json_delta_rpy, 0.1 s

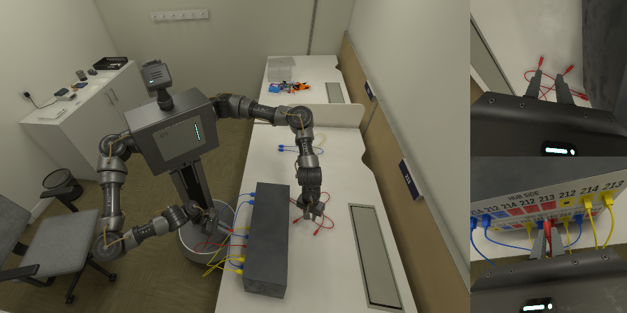R 466 4 187, 46 56 -69, 78 -63 1, 11. L 617 361 171, 10 7 -99, -92 -37 -12, 28. Base. Camera 925 -137 1127, -63 31 -71, 52 85 -9

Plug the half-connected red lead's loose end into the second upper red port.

{"right": {"position": {"x": 7.3, "y": 8.1, "z": -11.5}, "grip": 0.00}, "left": {"position": {"x": 3.4, "y": 5.0, "z": -18.5}, "rotation": {"roll": 2.1, "pitch": 0.4, "yaw": -0.9}}}
